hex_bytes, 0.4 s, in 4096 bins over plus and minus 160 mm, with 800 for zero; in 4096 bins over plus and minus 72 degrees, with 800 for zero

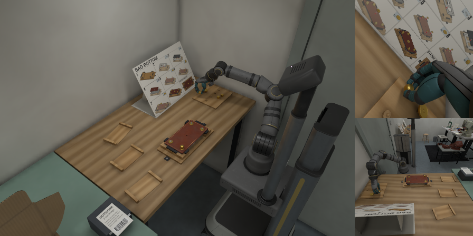R 145 947 1354, 0 100 1, -83 0 56, 10, tips 13 27 104, 20 51 105, 5 49 105. Base. Camera 1006, 1 65 76, 100 -1 0

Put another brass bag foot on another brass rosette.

BC678B7B07FF7FB634FFF7F981D7FB8008008008007F27F8800800800
